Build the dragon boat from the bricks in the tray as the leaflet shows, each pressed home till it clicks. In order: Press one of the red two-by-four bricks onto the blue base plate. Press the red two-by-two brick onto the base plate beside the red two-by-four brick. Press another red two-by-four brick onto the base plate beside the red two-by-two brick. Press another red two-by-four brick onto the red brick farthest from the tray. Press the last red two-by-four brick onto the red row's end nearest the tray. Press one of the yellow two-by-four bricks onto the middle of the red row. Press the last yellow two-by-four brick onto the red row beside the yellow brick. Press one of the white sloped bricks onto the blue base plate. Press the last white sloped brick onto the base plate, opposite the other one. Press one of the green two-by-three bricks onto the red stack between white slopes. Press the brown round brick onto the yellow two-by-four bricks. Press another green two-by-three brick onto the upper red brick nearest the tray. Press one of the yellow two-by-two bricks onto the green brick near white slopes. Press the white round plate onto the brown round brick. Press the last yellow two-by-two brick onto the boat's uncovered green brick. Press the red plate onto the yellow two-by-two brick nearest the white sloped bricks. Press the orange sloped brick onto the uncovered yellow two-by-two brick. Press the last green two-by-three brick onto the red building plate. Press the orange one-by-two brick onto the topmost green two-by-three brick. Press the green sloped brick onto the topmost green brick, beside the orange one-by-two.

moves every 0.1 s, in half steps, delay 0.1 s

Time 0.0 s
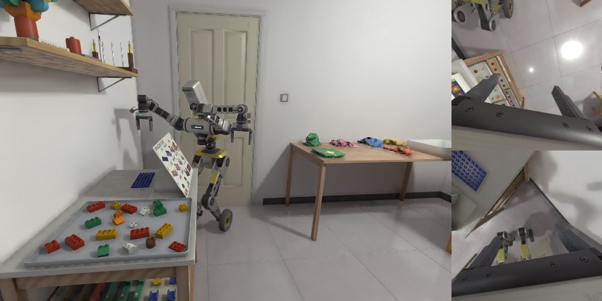C514 R358561639500600500410500544110e344519708 L528573593500600500590500456110e463523625

hold
R508494509
R521486524
R535476542
R546468554
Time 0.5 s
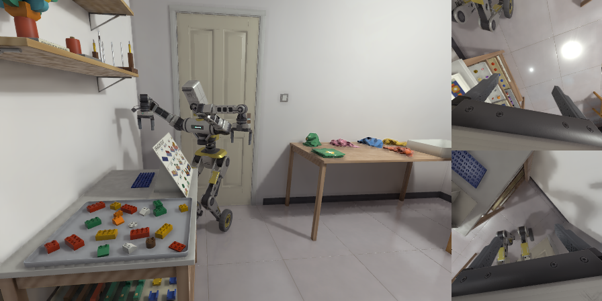C514 R362558643500600500410500544110e343518712 L528573593500600500590500456110e463523625

R551464558e505482540
R551464558e508482538
R542470549e507488529
R529480533e503492519
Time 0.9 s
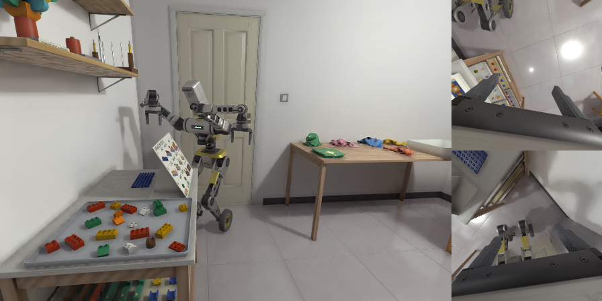C514 R372551655500600499410500544110e345515720 L528573593500600500590500456110e463524625

R515490519
R506496508
hold
hold
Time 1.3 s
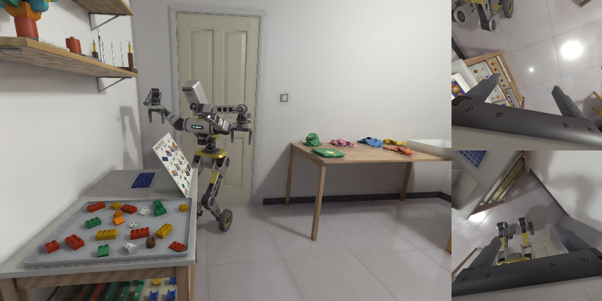C514 R374549658500600500410500544110e345514721 L528573593500600500590500456110e463523625

hold
B500500504
B500500510
B500500517
B500500524
R502500499 B500500531
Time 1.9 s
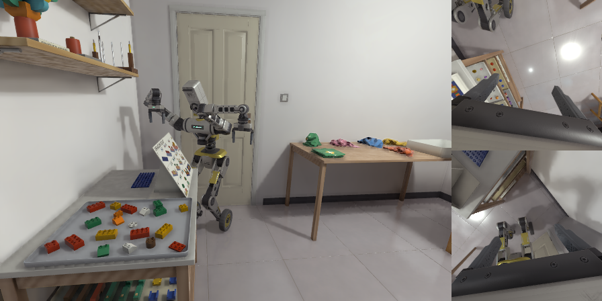C514 R376549655500600500409500541110e345514716 L532573596500600500591500459110e467523626

L503500501 B500500537
B500500542
B500500548
R499500498 B500500554
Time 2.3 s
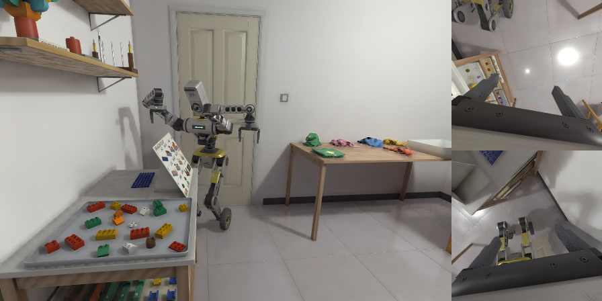C514 R384549646500600500405500530110e345514701 L545573605500600500595500470110e478523627

B500500559
R502500499 B500500564
L501500502 B500500568
B500500572
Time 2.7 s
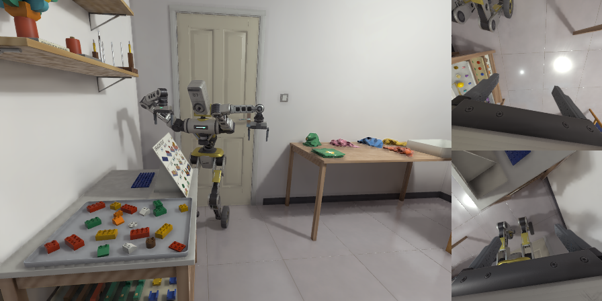C514 R397550633500600500401500512110e350514680 L563573623500600500599500488110e494523633

B500500575
B500500578
B500500581
B500500583
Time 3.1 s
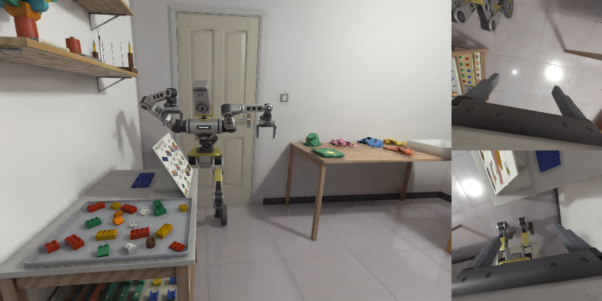C514 R417550621500600500401500489110e360514655 L581573650500600500599500511110e512523643

B500500584
B500500584
B500500585
B500500585
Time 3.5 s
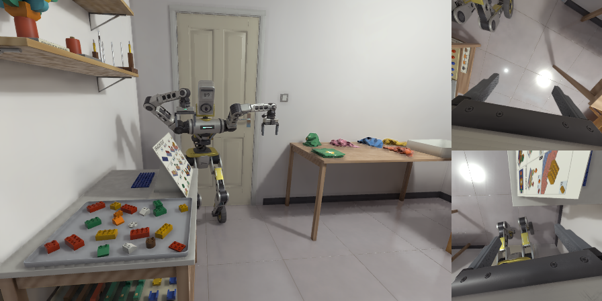C514 R442550613500600500407500464110e378514632 L593573683500600500593500536110e528523659

B500500583
B500500581
B500500580
B500500578
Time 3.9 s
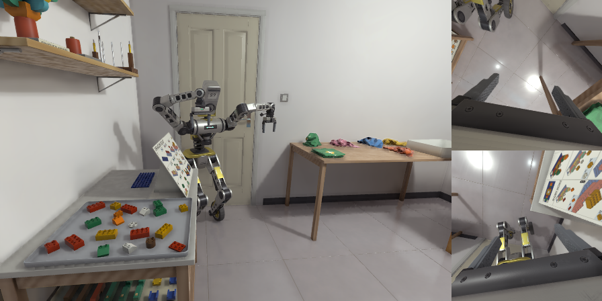C514 R467549612500600500419500442110e400514615 L596573717500600500582500558110e539523678

B500500575
B500500571
B500500567
B500500562
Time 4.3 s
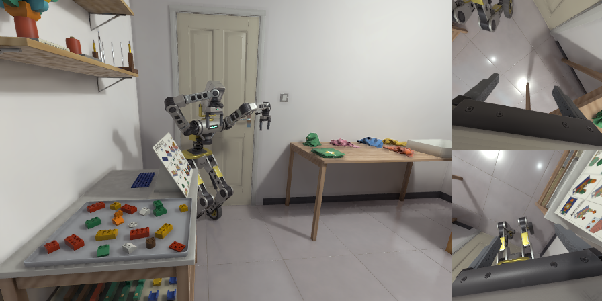C514 R489549617500600500433500425110e423514605 L592573748500600500567500575110e544523696

B500500557
B500500552
B500500547
L502500499 B500500541
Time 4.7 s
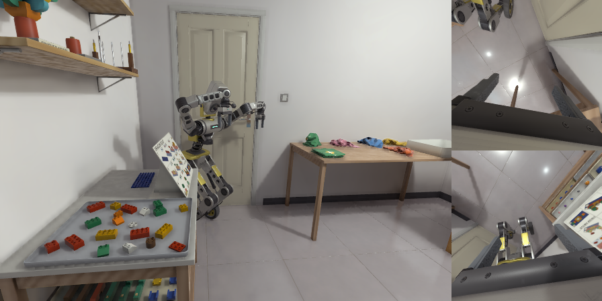C514 R504549623500600500447500415110e441514600 L584573770500600500553500585110e546523710

R499500498 B500500535
B500500528
L499500498 B500500521
B500500515
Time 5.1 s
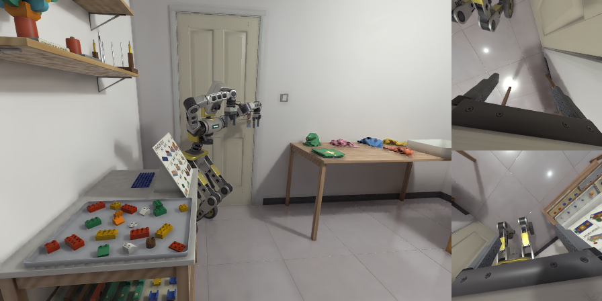C514 R513549628500600500456500410110e451514599 L578573782500600500544500590110e545523718

R499500498 L501500497 B500500509
B501500502
B504500496
R500500500 B509500493
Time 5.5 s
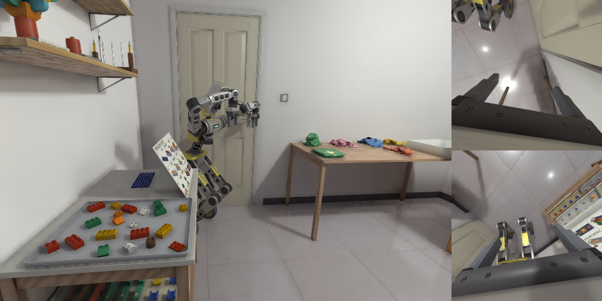C514 R515549629500600500458500409110e452514599 L576573784500600500543500590110e546523718

B514500489
B519500485
B525500481
B530499478
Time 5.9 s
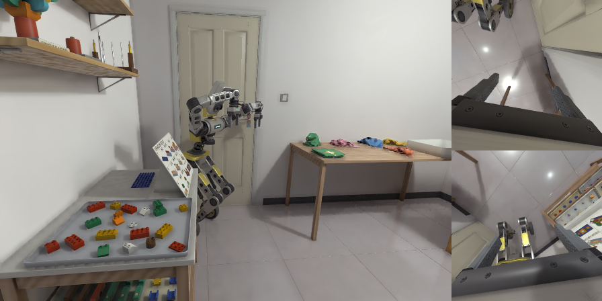C514 R517549624500600500454500411110e454514596 L585573776500600500546500589110e553523711

B534499474
B538499471
L502500499 B542499468
B546498464
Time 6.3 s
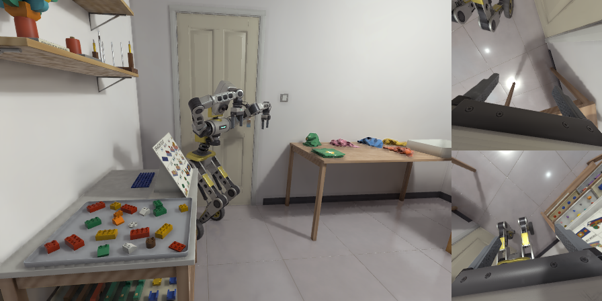C514 R524549613500600500447500415110e459514589 L604573759500600500553500585110e567523696

R499500498 B550498461
B554498458
B558498456
B561497453
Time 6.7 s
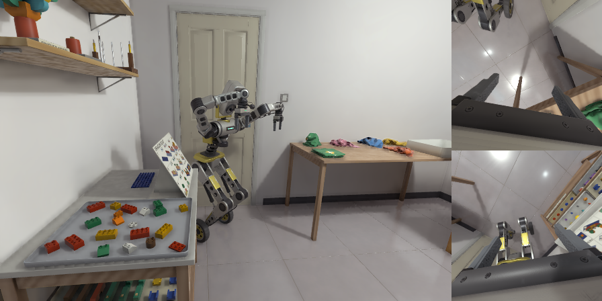C514 R531549595500600500437500422110e463514578 L628573730500600500563500578110e585524671

B563497451
B566497449
B568497448
B570497446
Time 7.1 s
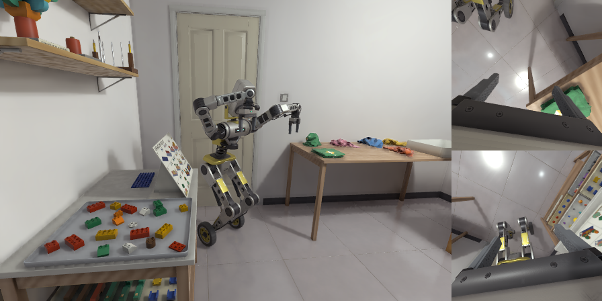C514 R537549571500600500426500432110e468514565 L653573691500600500574500567110e602524638

B572496445
B573496443
B574496443
B574496442
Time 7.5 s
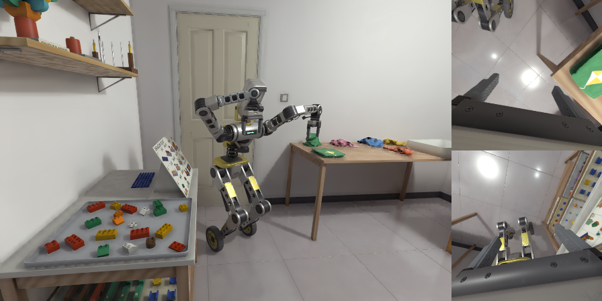C514 R539549544500600500416500446110e470514550 L674573642500600500584500554110e614524599

B575496442
B575496442
B574496443
B573496444
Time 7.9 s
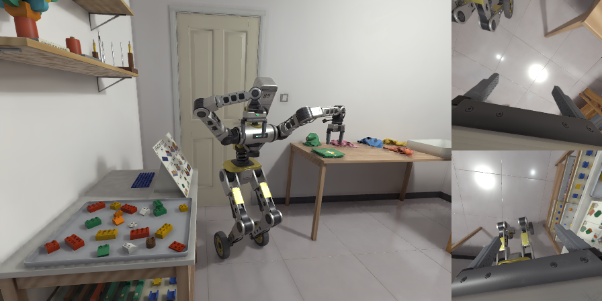C514 R537549516500600500408500461110e470514534 L687573589500600500592500538110e620524557

B572496445
B571497445
B569497446
B567497448
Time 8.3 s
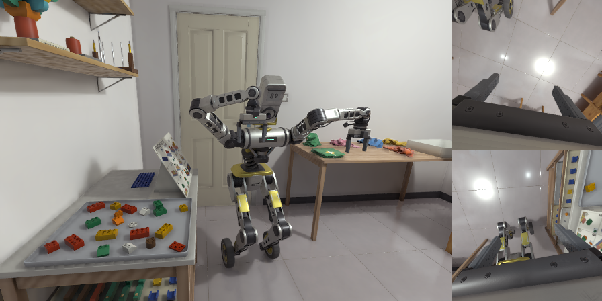C514 R530549490500600500403500477110e467514519 L690573537500600500597500522110e619524517

B564497451
B562497453
B559497455
B555498457
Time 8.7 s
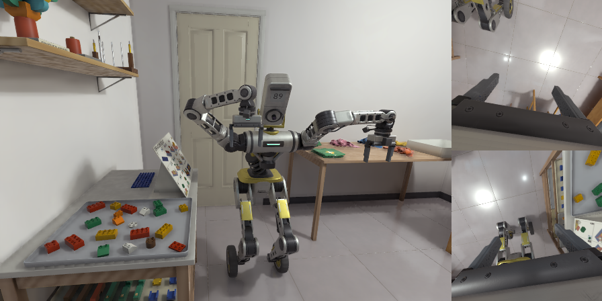C514 R520549469500600500400500492110e462514506 L685573491500600500600500508110e612524482

B551498460
R500500502 B548499463
B544499466
B540499469
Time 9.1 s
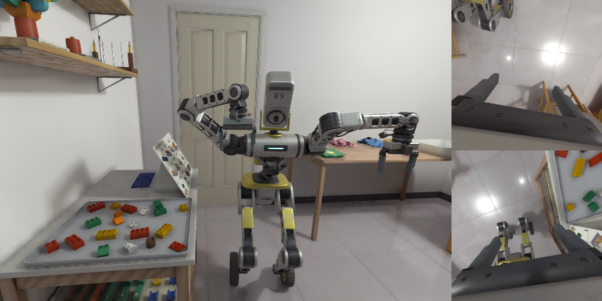C514 R510549452500600500400500504110e457514497 L677573455500600500600500496110e604524456

B535499473
R500500500 B531499476
L500500502 B526499480
B521500484
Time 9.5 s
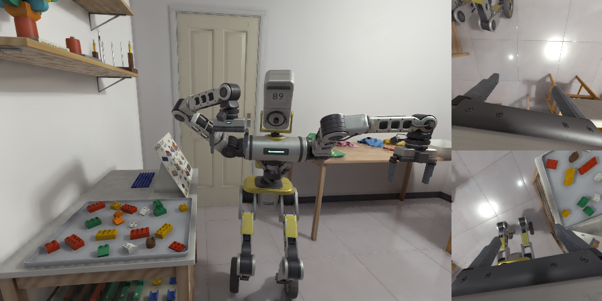C514 R502550442500600500401500512110e454514492 L669573432500600500599500488110e597524440

B516500488
L502500501 B511500491
B506500495
B502500496
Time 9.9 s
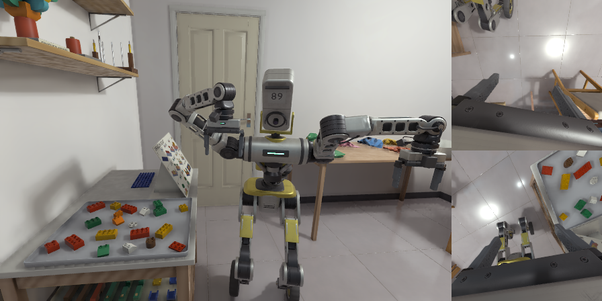C514 R499550438500600500401500515110e452514490 L665573422500600500599500485110e594524434

B500500488
B500500473
L497498499 B500500458
B500500447
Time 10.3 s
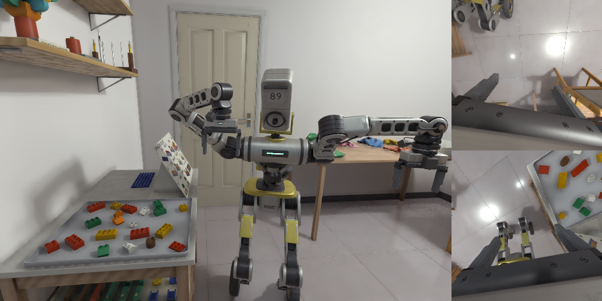C514 R493550443500600500403500523110e451514498 L658573415500600500597500477110e588523432

L497500499 B500500437
B500500431
R498500501 B500500427
B500500428
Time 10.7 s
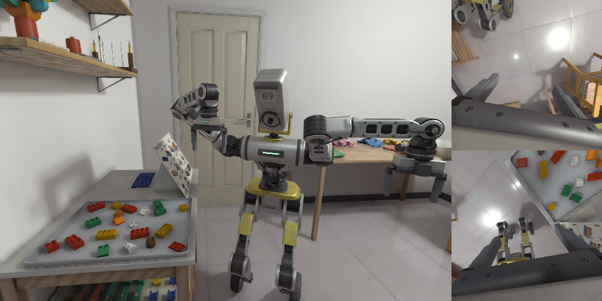C514 R482550456500600500408500539110e449514521 L638573400500600500592500461110e570524428

B500500431
B500500438
B500500448
B500500460
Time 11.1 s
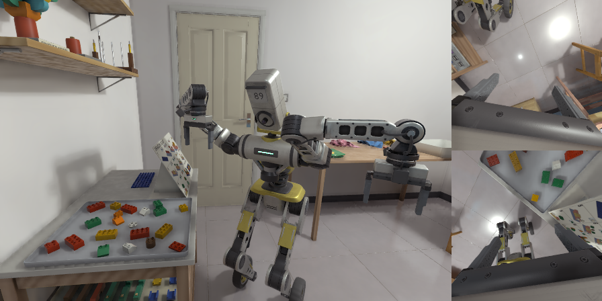C514 R471549474500600500418500557110e452514542 L614573387500600500582500443110e553524429

R501500499 L503500500 B500500474
B500500489
R503500497 L504500501
hold
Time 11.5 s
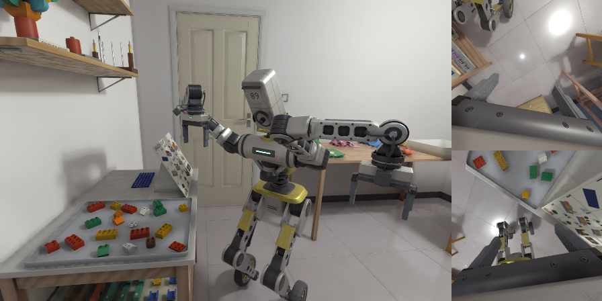C514 R469550480500600500422500562110e454514547 L605573384500600500578500438110e549524429

L500500500
hold
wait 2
R500498500 L500498500
R500488500e500488500 L500488500e500488500
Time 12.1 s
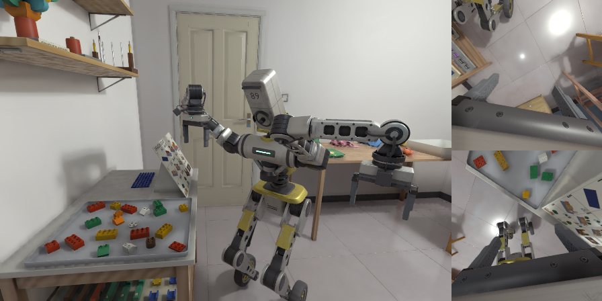C514 R469549479500600500422500562110e454514547 L606573384500600500578500438110e550523429

R500472500e500472500 L500472500e500472500
R500460500e500460500 L500460500e500460500
R500452500e501456499 L500452500e501456501
R500448500e501456499 L500448500e501454501
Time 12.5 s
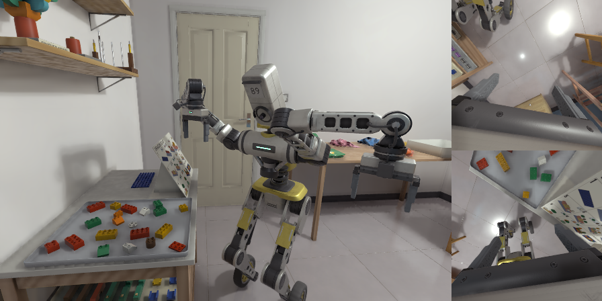C514 R469541479500600500421500562110e454506547 L606565384500600500578500438110e550516429

R500454500e501456499 L501454501e500456500
R500458500e500456500 L500456500e500458500
R500458500e500458500 L500460500e500458500
R500460500e500460500 L500460500e500460500
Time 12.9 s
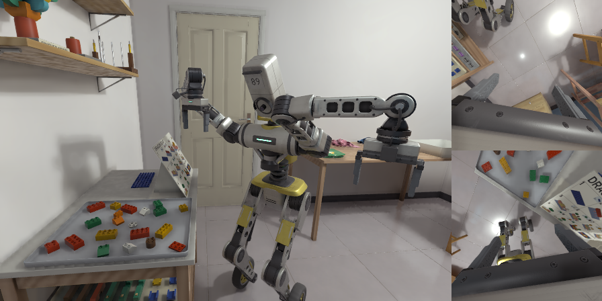C514 R469531479500600500421500562110e454497547 L606554384500600500578500438110e550506429

R500460500e500460500 L500460500e500460500
R500462500e500460500 L500460500e500460500
R500462500e500460500 L500462500e500460500
R500464500e499462501 L500464500e500462500
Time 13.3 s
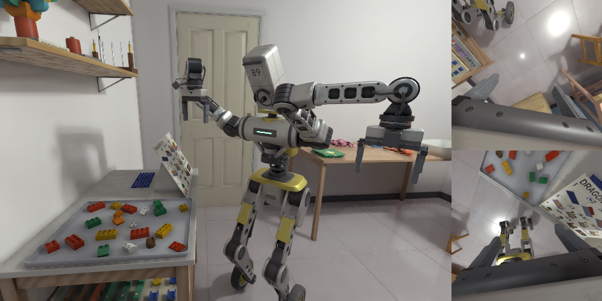C514 R469523479500600500421500562110e454488547 L606546384500600500578500438110e550498429

R500468500e499464501 L500470500e499464499
R500482500e496474501 L500482500e497474497
hold
hold
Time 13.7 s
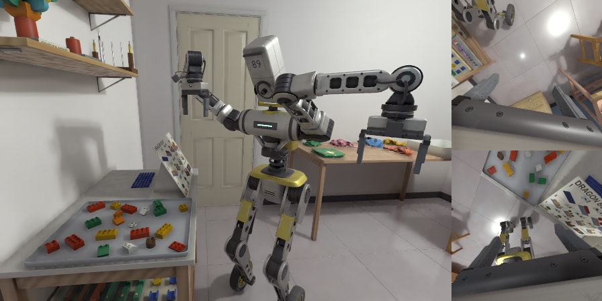C514 R469518479500600500421500562110e454483547 L606542384500600500578500438110e550492429

hold
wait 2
L500500500
L503500500
L506502500501498499500
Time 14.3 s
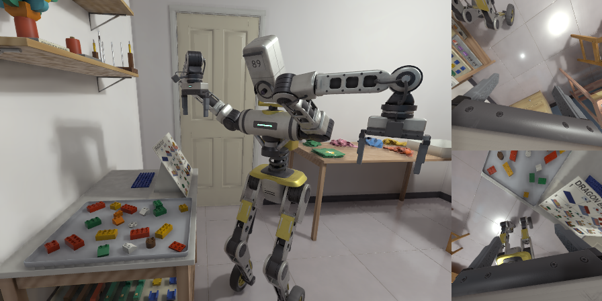C514 R469518479500600500421500562110e454483547 L606542384500600500578500438110e550492429

L510504501500496497500
L516506501500494497500
L518506501501492496500e501516487
L523506503501492493500e500522483
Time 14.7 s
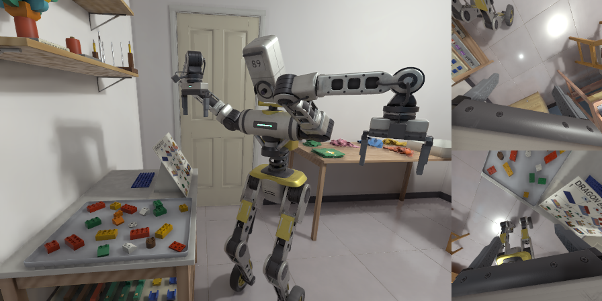C514 R469518479500600500422500562110e454483547 L609543384503600501581498441110e550494427

L525508502500490492500e500522483
L531508505500488492500e501524482
L535508507501486490500e504526479
L538508507501486487500e505530477
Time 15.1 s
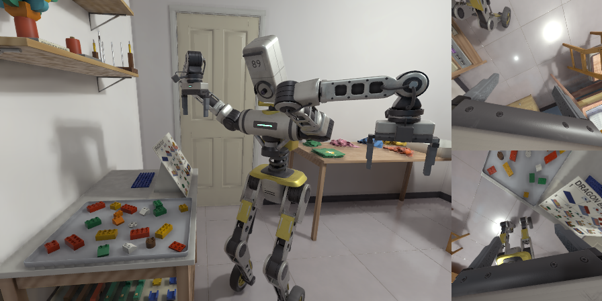C514 R469518479500600500421500562110e454483547 L616545385509600502585493449110e550499423

L543506508500486486500e507534476
L547506509500484486500e508536474
L551502511500482483500e510540473
L554500513500482480500e510544473
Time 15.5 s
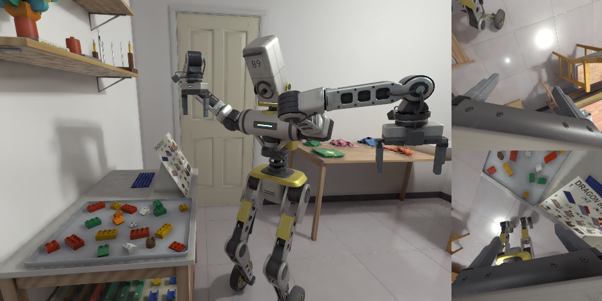C514 R469518479500600500421500562110e454483547 L626546387520598503590483459110e552507418

L554498516500482477500e511548474
L558492518500482475500e514552474
L560488519498480473500e517556474
L558482520498480470500e518562476
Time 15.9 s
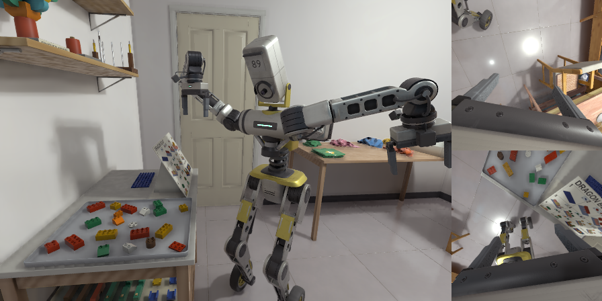C514 R469518479500600500422500562110e454483547 L638544391537593507590466472110e555518412

L557476522500482469500e524564476
L555468523500484466500e525564477
L553462523497484463500e528566483
L548454522497484460500e532572484
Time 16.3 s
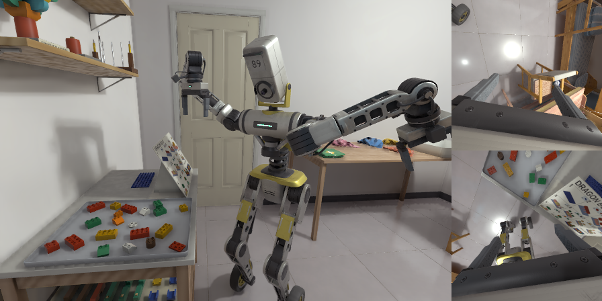C514 R469518479500600500421500562110e454483547 L651536397560579512580441486110e560532407

L543446519497486458500e538574487
L534440517498490453500e541576492
L524432515498492451500e544576498
L514428511496494449500e550576501
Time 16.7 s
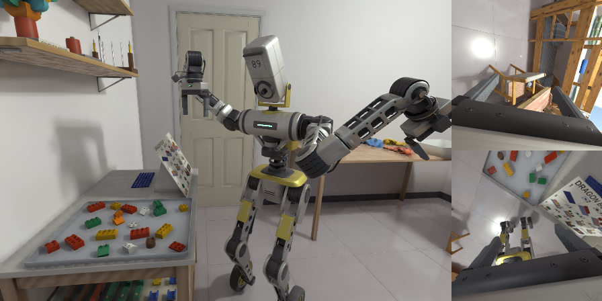C514 R469518479500600500421500562110e454483547 L658524400580557516559420492110e569548405

L503424506498496448500e555574503
L490422499501500445500e558572509
L477422492501504442500e564570515
L462424485502508441500e567566520
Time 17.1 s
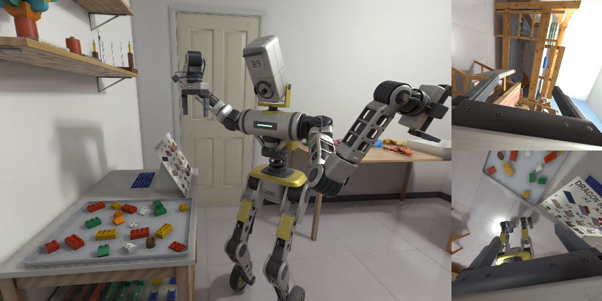C514 R469518479500600500421500562110e454483547 L656507400597520515521403493110e582564407

L445430477505512441500e571562524
L429438470506516439500e575556529
L415450462508520438500e578552531
L400466456512522439500e581544534
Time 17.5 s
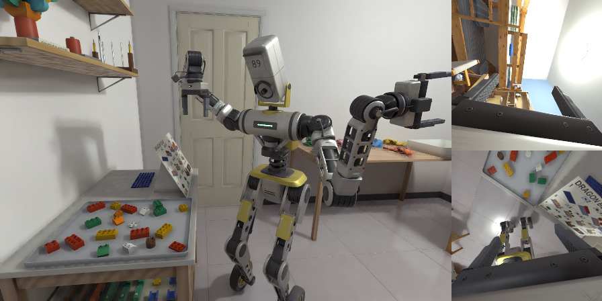C514 R469518479500600500422500562110e454483547 L641494393597474503475404489110e598576413

L389484453516526438500e585536538
L381500459519524435500e587528543
L382504483517506430500e591518541
L399492527507474426500e587502534
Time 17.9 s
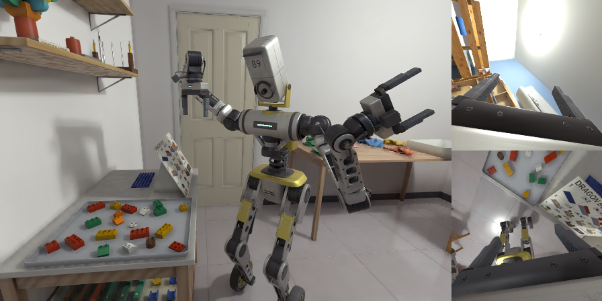C514 R469518479500600500421500562110e454483547 L615493386572433485431429484110e617582422

L419476563493448429500e571492524
L428472577481434437500e555486515
L429478576474430444500e545482508
L432486570467428451500e538480504
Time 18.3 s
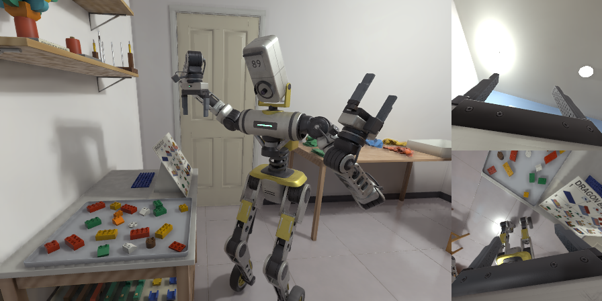C514 R469518479500600500421500562110e454483547 L598488400532407516418464455110e630580426

L444494566458426462500e534478500
L465500558449426472500e527476495
L487502548442428480500e521476493
L500504537436428485500e517476488
